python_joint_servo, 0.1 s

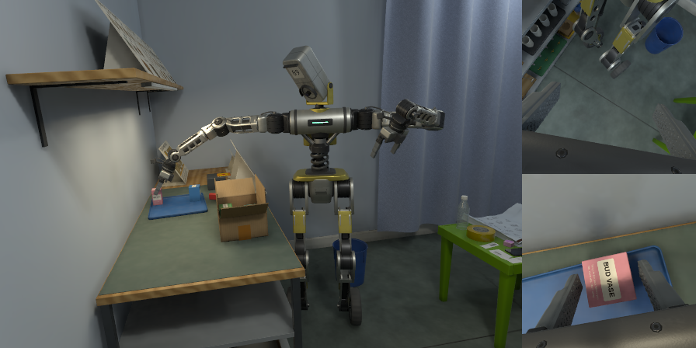R joints 85 101 -128 47 115 -29 12, 148 -859 77, 18 -50 -85, -94 -34 0, 67. L joints 84 67 -71 109 123 -107 -92, 323 255 275, -40 -31 -87, -61 79 0, 110. Torso joints 440. Base. Camera 1805 -36 556, -96 -15 -23, -14 99 -6
right.servo_j([1.478, 1.760, -2.229, 0.818, 2.016, -0.510, 0.218])
right.gripper.move(0.067)
left.servo_j([1.470, 1.168, -1.233, 1.896, 2.154, -1.875, -1.603])
left.gripper.move(0.110)
torso.move(0.440)
base.move(0.000, 0.000, 0.000)

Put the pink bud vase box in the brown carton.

right.servo_j([1.490, 1.751, -2.258, 0.807, 2.043, -0.503, 0.204])
